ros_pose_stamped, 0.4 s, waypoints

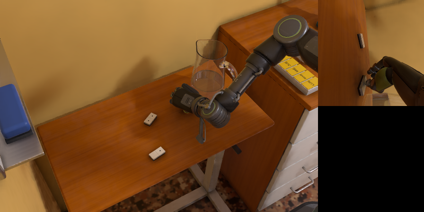R 318 -562 788, -37 -53 -76, 57 -78 27, 14, tips 14 36 112, 25 65 113, 7 67 114, -11 67 112, -27 68 99. Camera 755 93 1665, -31 -58 -75, -88 48 -1
pose: {position: {x: 0.3183, y: -0.5622, z: 0.7883}, orientation: {x: 0.904, y: 0.250, z: -0.268, w: 0.221}}
gripper: {position: 0.0142}
thumb: {thumb_x: 0.0135, thumb_y: 0.0358, thumb_z: 0.1121}
index: {index_x: 0.0248, index_y: 0.0655, index_z: 0.1132}
middle: {middle_x: 0.0066, middle_y: 0.0669, middle_z: 0.1145}
ring: {ring_x: -0.0113, ring_y: 0.0672, ring_z: 0.1115}
little: {little_x: -0.0274, little_y: 0.0685, little_z: 0.0995}

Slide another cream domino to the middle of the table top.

pose: {position: {x: 0.3475, y: -0.5611, z: 0.7833}, orientation: {x: 0.914, y: 0.274, z: -0.216, w: 0.205}}
gripper: {position: 0.0180}
thumb: {thumb_x: 0.0191, thumb_y: 0.0315, thumb_z: 0.1144}
index: {index_x: 0.0249, index_y: 0.0670, index_z: 0.1138}
middle: {middle_x: 0.0065, middle_y: 0.0666, middle_z: 0.1145}
little: {little_x: -0.0276, little_y: 0.0693, little_z: 0.0994}
